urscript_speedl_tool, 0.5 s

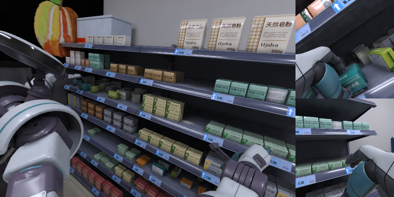R 392 337 494, 21 63 75, 86 -49 17, 119, tips 21 -14 152, 30 130 154, 6 130 155. L -631 329 1489, 33 82 47, -46 57 -67, 35, tips 22 -31 153, 30 -86 154, 6 -87 154. Base. Camera 1501, 3 26 96, 100 -10 0

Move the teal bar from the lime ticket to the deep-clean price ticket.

speedl(in_tool([0.000, 0.000, 0.000, 0.00, 0.00, 0.00]), a=5) # right
rq_move(0) # right
set_thumb([0.000, 0.000, 0.000]) # right
set_index([0.000, 0.000, 0.000]) # right
set_middle([0.000, 0.000, 0.000]) # right
speedl(in_tool([0.000, -0.006, -0.008, 0.00, 0.00, 0.00]), a=5) # left
rq_move(175) # left
set_thumb([-0.004, 0.051, 0.012]) # left
set_index([0.001, -0.030, 0.006]) # left
set_middle([0.000, -0.016, 0.004]) # left
set_base([0.000, 0.000, 0.000])
